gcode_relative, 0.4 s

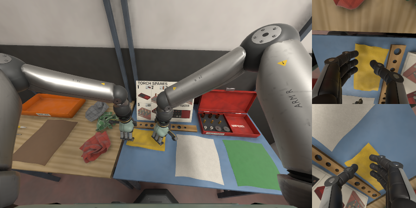R 432 -36 94, 0 0 -100, -69 72 -1, 28, tips 0 -24 145, 23 22 147, 0 22 146, -23 22 147. L 454 158 92, -2 2 -100, 99 -12 -2, 28, tips 0 24 145, 23 -22 147, 0 -22 146, -23 -22 146. Base. Head 0 45. Camera 137 1 671, 70 0 -71, 0 -100 0

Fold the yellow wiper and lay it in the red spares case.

T1 G91 G1 X-14.0 Y2.4 Z-2.3 A0.0 B0.1 C14.6 S28.7
T2 G91 G1 X-9.3 Y1.8 Z-1.8 A-0.1 B-0.5 C-0.5 S27.5
